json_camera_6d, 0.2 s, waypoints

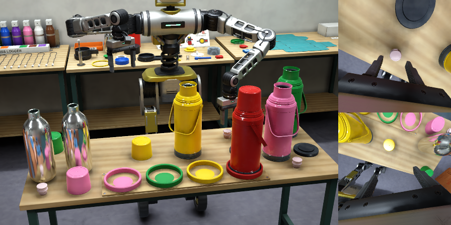R -197 -194 1809, 2 92 40, -77 27 -57, 97. L 285 37 2044, 2 91 42, -89 20 -41, 60. Base. Camera 973, -1 -91 -41
{"right": {"position": [-0.197, -0.194, 1.809], "rotation": [0.632, 0.296, -0.716, -0.774, 0.269, -0.573], "gripper": 0.097}, "left": {"position": [0.285, 0.037, 2.044], "rotation": [0.456, 0.363, -0.813, -0.890, 0.204, -0.408], "gripper": 0.060}, "base": [0.000, 0.000, 0.000]}

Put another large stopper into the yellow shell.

{"right": {"position": [-0.218, -0.195, 1.810], "rotation": [0.630, 0.307, -0.714, -0.777, 0.269, -0.570], "gripper": 0.097}, "left": {"position": [0.281, 0.052, 2.052], "rotation": [0.455, 0.359, -0.815, -0.890, 0.196, -0.411], "gripper": 0.060}, "base": [0.000, 0.000, 0.000]}
